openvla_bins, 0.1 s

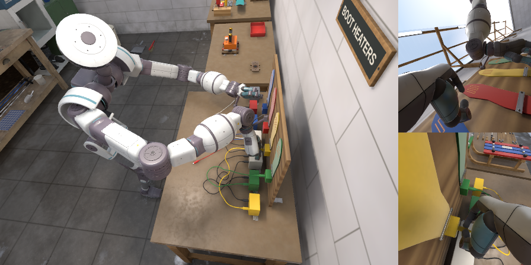R 318 93 1137, 53 27 80, -15 96 -22, 0, tips 24 43 134, 27 68 137, 9 56 79. L 330 -195 1141, 81 25 -52, 54 3 84, 11, tips 24 -36 133, 26 -80 136, 9 -54 93. Base. Camera 1127, -11 -62 -78

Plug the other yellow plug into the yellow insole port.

127 128 125 128 128 128 0 128 128 128 128 128 128 128 128 128 128 128 128 128 128 128 24 128 128 128 128 128 128 128 128 128 128 128 128
